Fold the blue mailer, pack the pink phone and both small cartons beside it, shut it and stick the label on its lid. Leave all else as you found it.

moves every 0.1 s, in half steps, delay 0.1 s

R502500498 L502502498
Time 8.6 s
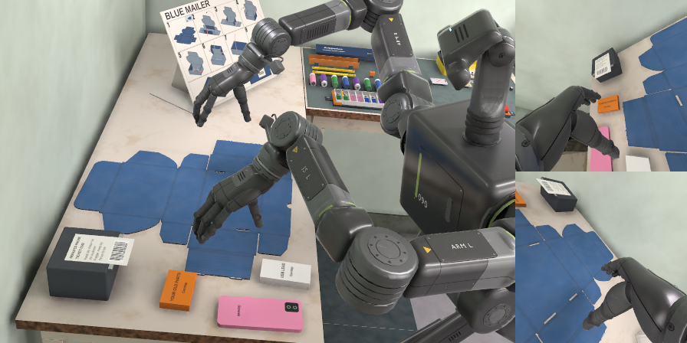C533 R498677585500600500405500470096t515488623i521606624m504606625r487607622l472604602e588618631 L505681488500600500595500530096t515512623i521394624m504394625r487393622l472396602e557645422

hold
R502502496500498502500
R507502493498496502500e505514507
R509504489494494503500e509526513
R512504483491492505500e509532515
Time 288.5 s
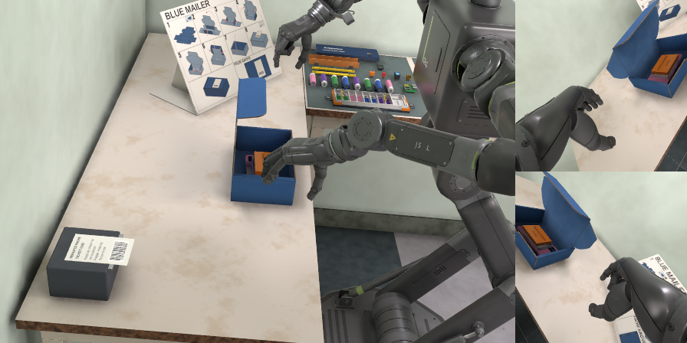C533 R539669654485599493410483460034t515513624i515580625m506544575r490540566l478540559e627612716 L535668508484598508588518455069t515495624i521412625m504411625r488411621l473410609e619611441

hold
L498506500
hold
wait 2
B496499501
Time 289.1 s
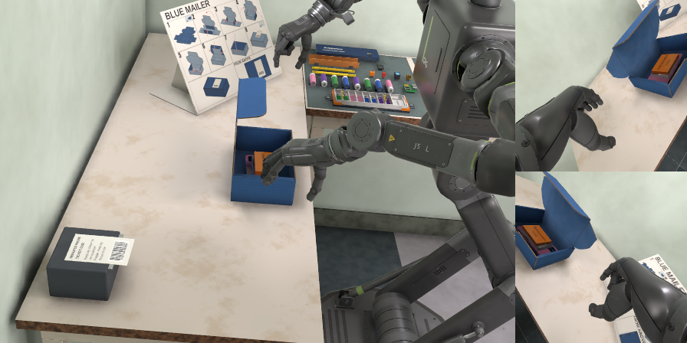C533 R539669654485599493410483460034t515513624i515580625m506544575r490540566l478540559e627612716 L534669508484598508588518455069t515495624i521412625m504411625r488411621l473410609e619611441

B486496504
B476493508
B473491509
B480494506
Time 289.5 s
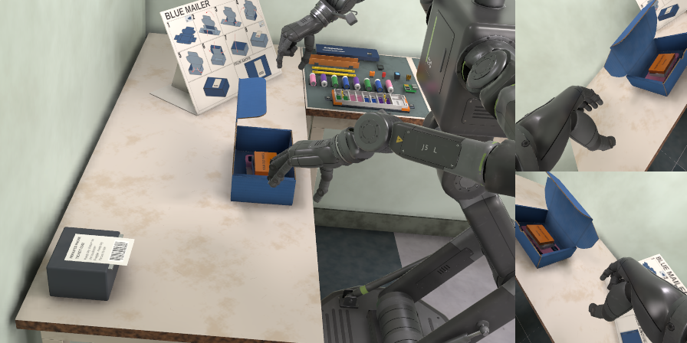C533 R542669654485599493410484459034t515513624i515580625m506544575r490540566l478540559e631612717 L540669508485599508588517456069t515495624i521412625m504411625r488411621l473410609e626611442

hold
hold
hold
hold
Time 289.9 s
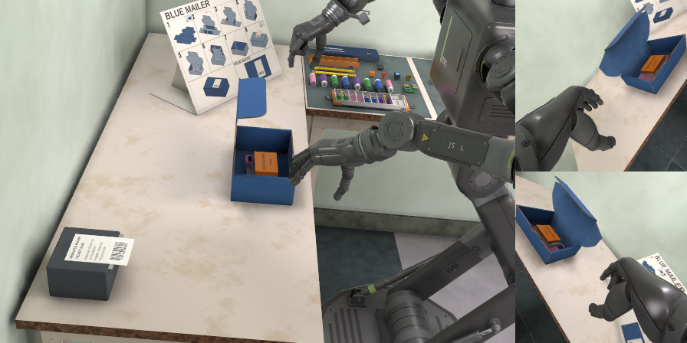C533 R548669655485599493411483458034t515513624i515580625m506544575r490540566l478540559e635612719 L547669509484598507589518457069t515495624i521412625m504411625r488411621l473410609e633612443

hold
hold
hold
hold
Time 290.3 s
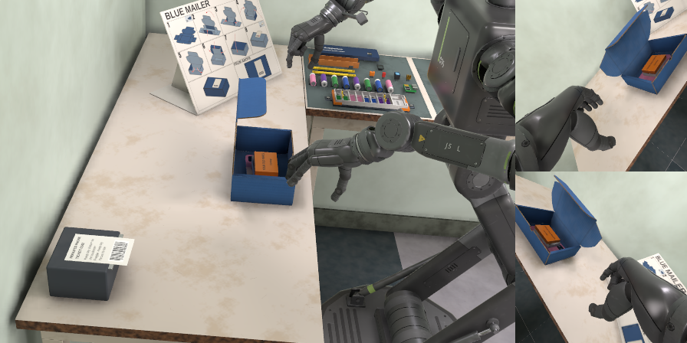C533 R547668655485599493411483458034t515513624i515580625m506544575r490540566l478540559e634612719 L546669509484598507589518457069t515495624i521412625m504411625r488411621l473410609e632611443

Ri500501500
Rt500495501i501507501m500500509r500499504l501499501
Rt500486501i503516501m499512532r500499521l502496511
Rt501479500i505518500m498541547r498522548l499507536
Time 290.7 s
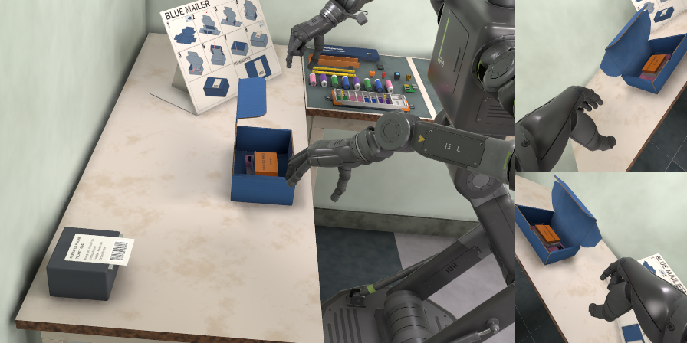C533 R547669654485599493411483458036t515512624i515582626m506544576r490540567l479539560e634612719 L546669509484598507589518457069t515495624i521412625m504411625r488411621l473410609e633611443

Rt501481498i505515499m498554539r496554551l495538547
Ri503510498m499548519r497565532l491562532
Rm500527503r500541508
Rt500498499m500512499r501520498l498532493
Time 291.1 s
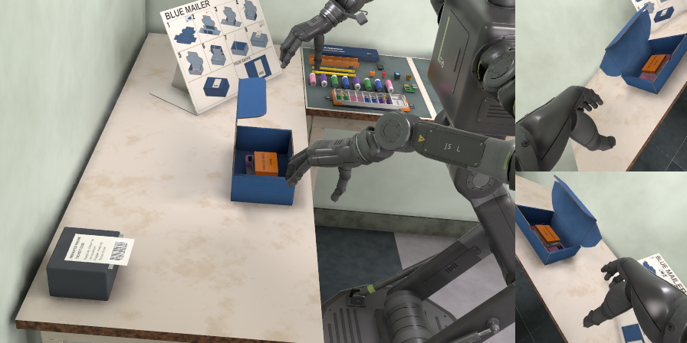C533 R547669654485599493411483458094t515490624i520603625m504594626r487586624l474572610e634612719 L546669509484598507589518457069t515495624i521412625m504411625r488411621l473410609e633611443

Rr501508498l500513494
hold
R496500498498502500500t500508502i500494501m500497500r500496500l500496502 L496500502502500498500t500497500i500504500m500503500r500504500l500502500
R483496492492504497500t500514502i500488501m500491500r500489500l501491504 L483496510508496497500t500491500i500509500m500509500r500509500l500508500
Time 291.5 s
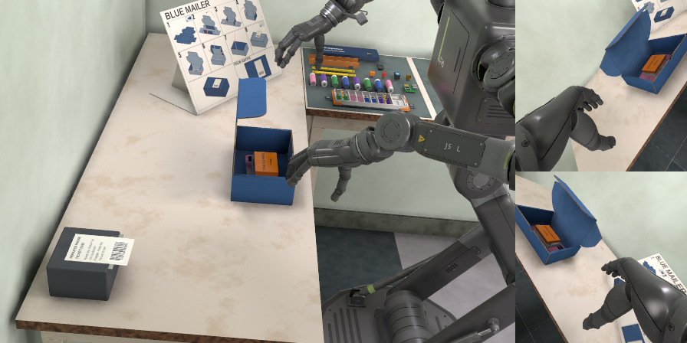C533 R547669654485599493411483458096t515488623i521605624m504606625r488606621l472604603e634612719 L546669509484598507589518457069t515495624i521412625m504411625r488411621l473410609e633611443

R465492485485508492500t500517501i500486500m500488500r500487500 L466492519515492493500t500488500i500513500m500512500r500512500l500510500
R448490475479512488500i500489500m500488500r500488500l500494503 L449490525521488488500t500489500i500510500m500512500r500511500
R439488470473516487500t500510500i500489500m500488500r500488500l500493503 L439488528525486486500t500497500i500505500m500505500r500505500l499501499
R437486468471516487500t500512500i500487500m500488500r500488500l500488502 L437486532527484487500t500497500i500502500m500503500r500503500l500503500
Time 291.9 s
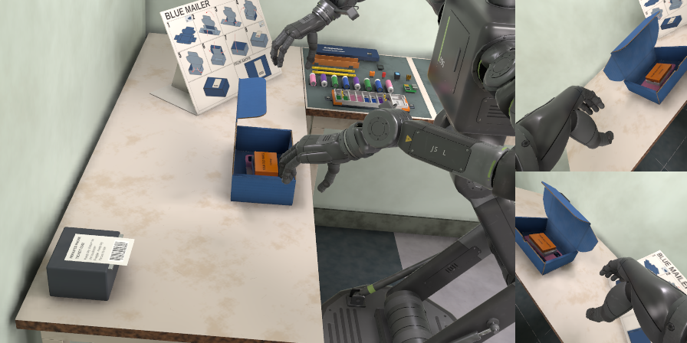C533 R541667651489598484408484465072t515505624i521590625m504594625r488593621l472595607e628616718 L540667513489598517592517464046t515484624i521424625m504423626r488423621l473421610e626619444

R437484468471516487500t500513500i500488500m500488500r500488500l500485501 L437484532528484485500t500501500i501500500
R437484470473516487500t500505500i500495500m500488500r500490500l500488500 L439484532528484485500t500492499i500505499m500503499
R439486470473516487500t500502500i500495500m500495500r500495500l500496500 L439484532527484487500t500498500i500501500m500501500
R439486470471516489500t500502500m500495500r500497500l500498500 L439486532527484487500t500493499i500503500m500502500
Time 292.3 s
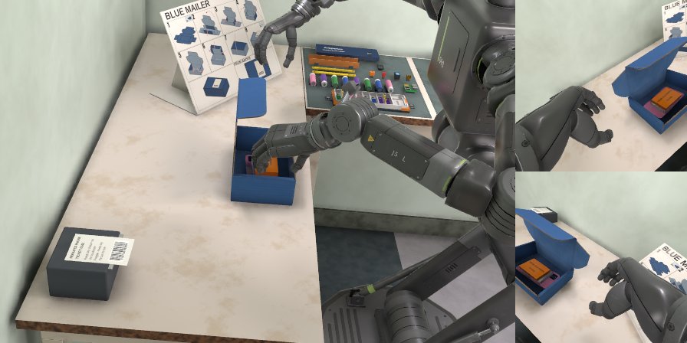C533 R528663643496593464403488480045t515517624i520577625m504579625r488578622l472579609e614624715 L527663521496593536597512478041t515482624i521426625m504426625r488425621l473424609e613632449

R439486468471518489500l500499500 L439486532527484487500t500501500i500498500m500499500
R439486468471518487500t500504500i500498500 L439486532527484487500i500499500
R443486470473516487500t501513498i500493499m500495499 L443486530525484488500
R452488475479512492500t500501500i501500500m500499500e460510478 L453488526523486490500
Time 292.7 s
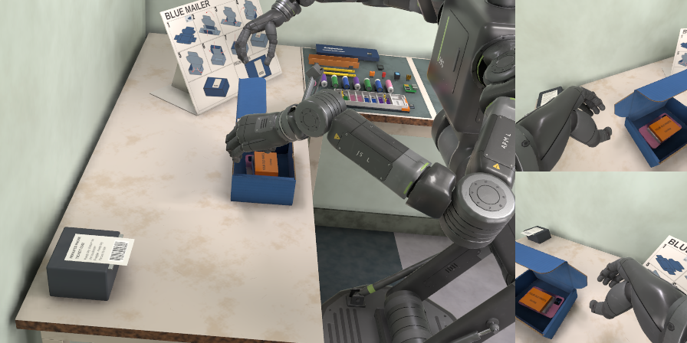C533 R515659636499584446400495494039t515519625i520573625m504574625r488575622l472577609e603631710 L514659528500584554599505491037t515479624i521427625m504427625r488426621l473424610e601640456

R468492483484510494500m500501500 L468494517517490492500
R483496490t499494501 L483496508
Ri500502500
R502502500500500500500
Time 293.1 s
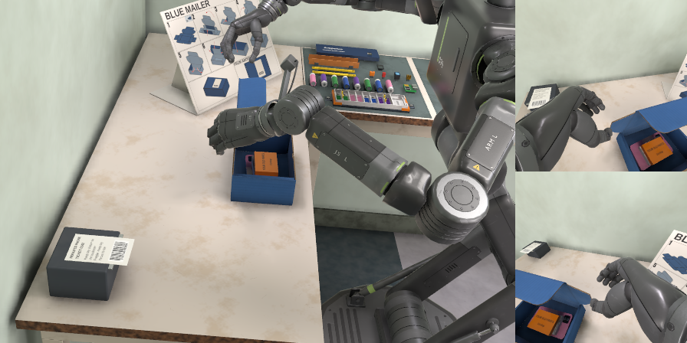C533 R507657631499577436400500501037t515521624i521573625m504574625r488575622l472577609e596632706 L506657532501577564600499499039t515480624i521427625m504426625r488426621l473424610e594643461

hold
L502502500
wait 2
L502500500
hold
L502500500
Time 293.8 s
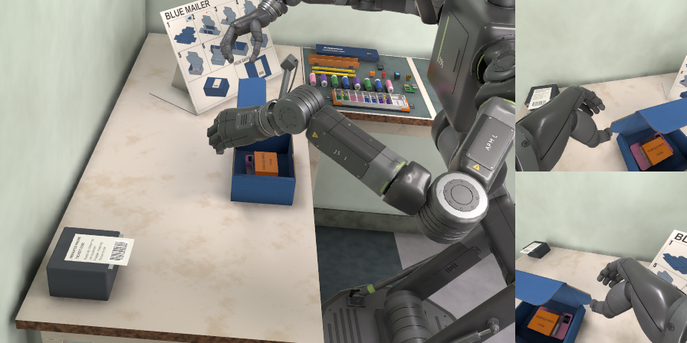C533 R507657631499577436400500501039t515520625i521574625m504574625r488575622l472577609e596632706 L506657533501577564600500499039t515480624i521427625m504426625r488426621l473424610e594643461

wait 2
R502518484500502500500 L500520516
R501536468 L501538530
R500546462500502500500 L500546536
R498542464 L499542534
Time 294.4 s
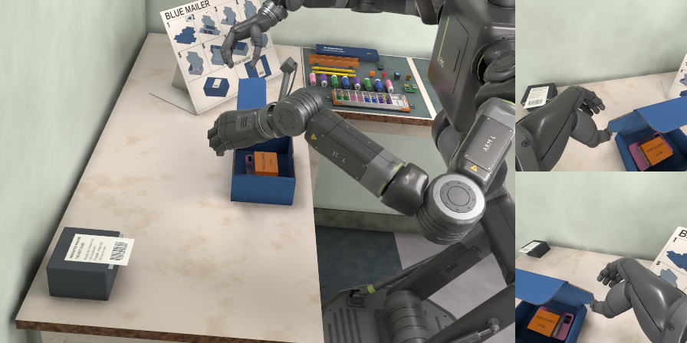C533 R507661628499577436400500502039t515520625i521574625m504574625r488575622l472577609e595634705 L506661536501577564600499499039t515480624i521427625m504426625r488426621l473424610e594645462

R499542466 L503542534e495516514
R499542466 L503540532
R501538468 L501538532
R501536472 L501536528
